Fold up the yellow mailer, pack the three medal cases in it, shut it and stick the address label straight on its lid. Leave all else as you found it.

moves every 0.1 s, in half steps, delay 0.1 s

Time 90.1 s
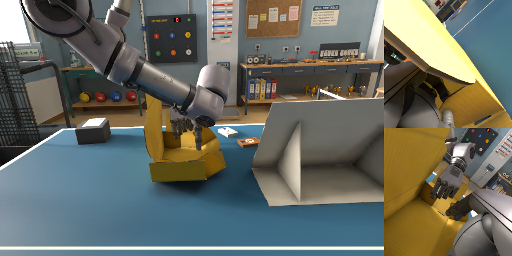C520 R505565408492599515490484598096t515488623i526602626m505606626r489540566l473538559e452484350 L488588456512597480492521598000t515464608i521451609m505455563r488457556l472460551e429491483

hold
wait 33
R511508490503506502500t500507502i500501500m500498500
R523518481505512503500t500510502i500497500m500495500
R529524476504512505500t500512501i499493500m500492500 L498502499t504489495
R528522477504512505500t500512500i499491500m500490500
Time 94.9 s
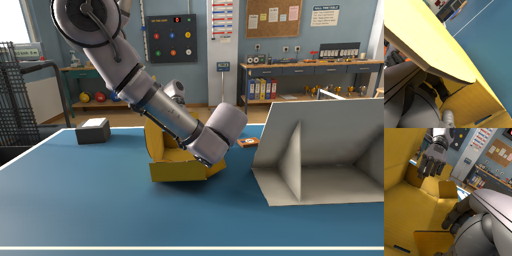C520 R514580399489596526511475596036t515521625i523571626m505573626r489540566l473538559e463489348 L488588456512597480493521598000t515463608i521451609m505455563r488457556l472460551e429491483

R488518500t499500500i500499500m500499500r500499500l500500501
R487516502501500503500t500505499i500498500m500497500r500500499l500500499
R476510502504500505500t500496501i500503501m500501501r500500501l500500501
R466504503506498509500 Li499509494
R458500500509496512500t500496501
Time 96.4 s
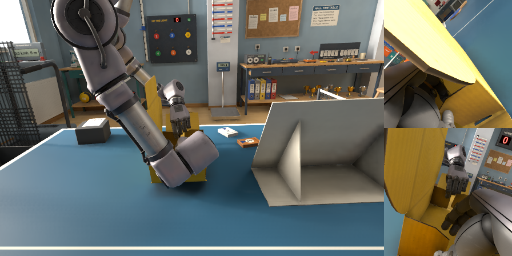C520 R488585400467586539514463592033t515523624i523570626m505571625r489540566l473538560e461490351 L488588456512597480493521598000t515464608i521451609m505455563r488457556l472460551e429491483

R493512500
Rr500501499
Rl500499499
hold
Rt502512500i499495501l500500499
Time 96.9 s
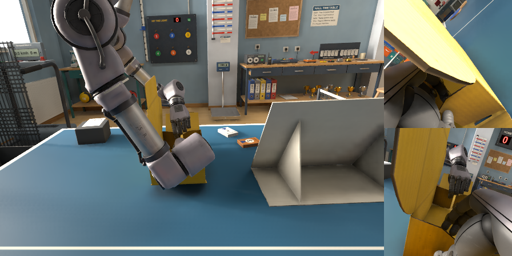C520 R487585400467585540514463592033t515523624i523570626m505571625r489540566l473538560e461490352 L488588456512597480493521598000t515464608i521451609m505455563r488457556l472460551e429491483

Rt502513500i499491499
Rt502514500i499489498
Rt502511499i499489497
Ri499490497
Ri499491497
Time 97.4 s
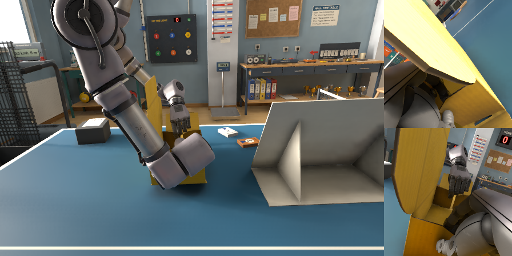C520 R487585400467585540514463592010t518539624i521557624m505571625r489540566l473538560e461490352 L488588456512597480493521598000t515464608i521451609m505455563r488457556l472460551e429491483

Rt501506498i499490496
Rt501508497i499489495
Rt502509496
Rt502511496i499489495
Rt502513495
Rt503517494
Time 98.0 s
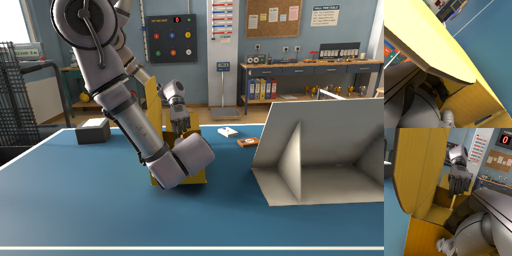C520 R487585400467586540514463592008t518539624i521554623m505571625r489540566l473538560e461490352 L488588456512597480493521598000t515464608i521451609m505455563r488457556l472460551e429491483

hold
hold
R500510500499498506500 Lt503490495i499508495
R500512500499498502500 Lt502495498i500504498
R500514500499500497500 Lt500501500i500501500
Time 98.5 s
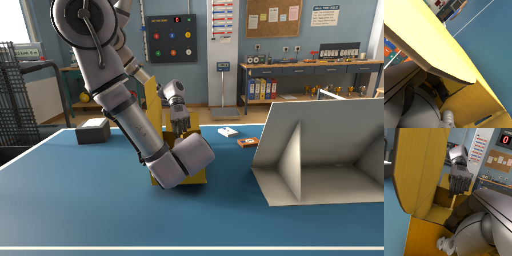C520 R486585400467586539514463592007t518541624i521555623m505571625r489540566l473538560e460489352 L488588456512597480493521598000t515464608i521451609m505455563r488457556l472460551e429491483

Li500499500
R500510500499500502500 L497498501t500501500
L497482501i500499500
L501462503500502500500t500502500i500498500
L510440511500506504500t500506500i500494500m500500501r500500501l500500501
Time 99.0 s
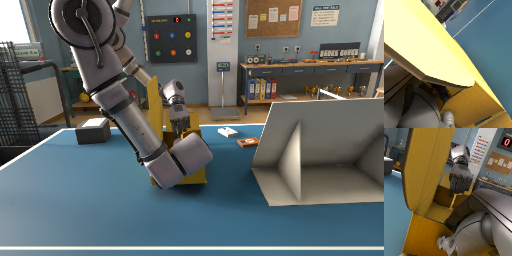C520 R487586400470587539512463592006t519543624i521556623m505571625r489540566l473538560e460489352 L488586456512597480493521598000t515465609i521449610m505455563r488457556l472460551e428490483

L521424520498510511500t500508500i501489500m500501505r500501505l500501504
L526416527499512513500t500509500i501487500m500502507l500501504
L528420527499512513500t500508501i501489500m500502508r500501505l500501505
L517450518499508509500t501504500m500500506r500501505l500501504
L506484506500504504500t500500499r500501504l500501504
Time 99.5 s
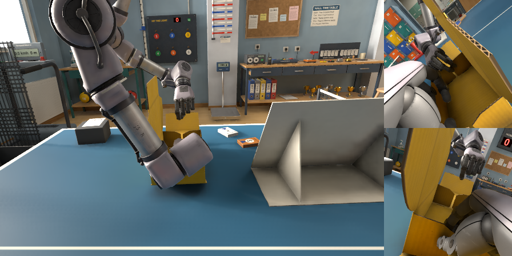C520 R487586400470587539512463592006t519543624i521556623m505571625r489540566l473538560e460489352 L492567460502598479499521598015t515476609i523435609m505457570r488458561l473461555e426489489

Lt500498499m500499502r500501503l500501503
Lt500498500m500500501
hold
Lt500500501i500499502m500500501
Lt500505507i500492509m500500510
Lt500517514i502479515m500489532
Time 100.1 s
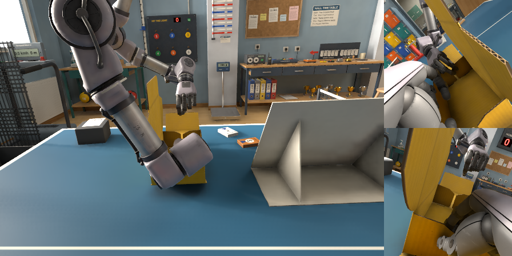C520 R487586400470587539512463592006t519543624i521556623m505571625r489540566l473538560e460489352 L493565461500598479500521598016t515475609i523432610m505456574r489460566l473462560e427489490

Lt500529513i502472512m500460546
Lt500528507i502473504m500447538
Lt500518501m500458517
Lt500508499m500474502
Lt500504499m500487499
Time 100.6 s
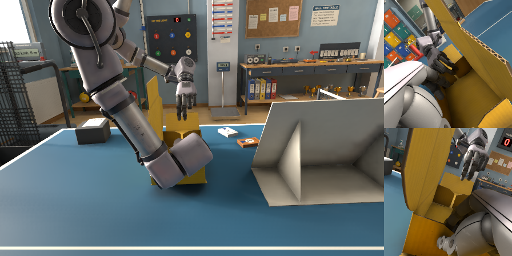C520 R487586400470587539512463592006t519543624i521556623m505571625r489540566l473538560e460489352 L493565461500598479500521598093t515509624i526395625m505407627r489460566l473462560e427489490

hold
L501498503t500499500i500501500m500501499
L500492516t500495501i500505501m500506499
L498484534t500492501i499507501m500509500
L498480546t500490501i499507500m500510501
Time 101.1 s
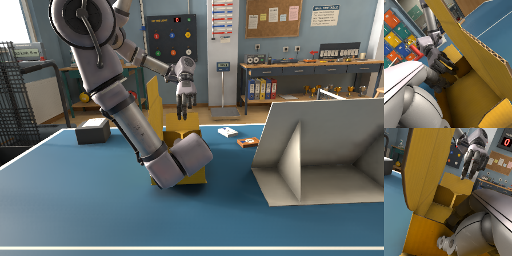C520 R487586400470587539512463592006t519543624i521556623m505571625r489540566l473538560e460489352 L493564462500598479500521598096t515510624i525399626m505398625r489460566l473462560e426489491

L499482548t500490500i500505498m500511500
L499490551t500490500m500511500
L498496557t500490500i500504499m500511500
L498498557t500489500i499507500m500510500
L497498559t500495500i499510500m500505500
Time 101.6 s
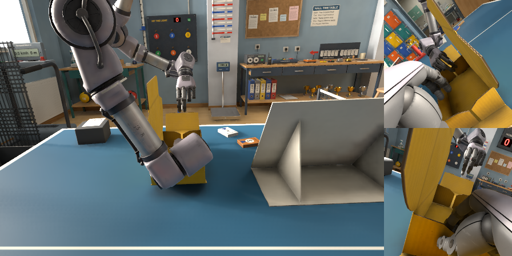C520 R487586400470587539512463592006t519543624i521556623m505571625r489540566l473538560e460489352 L492561475500598479500521598067t515494624i525409625m505415625r489460566l473462560e426486504

L497500559t500496500i499510500m500504500
L497500559t500497500i500505500m500502500
L498498557t500499500i500501500
L497498559t501488499i500506500m500506499r500500499l500500498
L498500557t500499500i500502500m500500499r500500501l500501500
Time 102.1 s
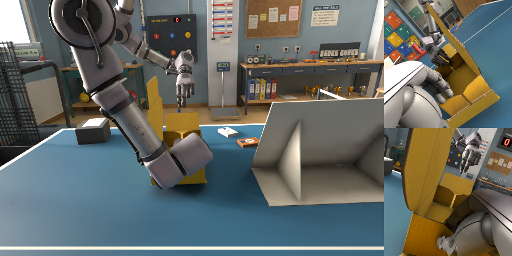C520 R487586400470587539512463592006t519543624i521556623m505571625r489540566l473538560e460489352 L491560491500598479500521598050t515486624i523420625m505422625r489460566l473462560e427482517

L497502555t500501500m500498500r500500501
L498528529i500498500l500500501
L498556499
L500572477
L500574477
